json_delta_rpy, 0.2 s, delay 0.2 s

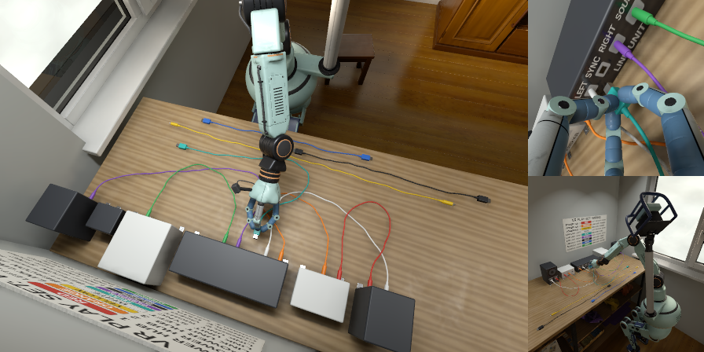R 630 150 844, 80 1 -60, -60 -1 -80, 6, tips 0 -5 140, 14 3 144, -14 4 144. Base. Camera 799 272 1649, -38 -18 -91, -31 95 -6

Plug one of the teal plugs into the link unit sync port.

{"arm": {"position": {"x": 0.8, "y": 0.3, "z": -0.8}, "grip": 0.11, "thumb": {"thumb_x": 0.0, "thumb_y": -0.7, "thumb_z": 1.0}, "index": {"index_x": -0.9, "index_y": 0.9, "index_z": 0.0}}}
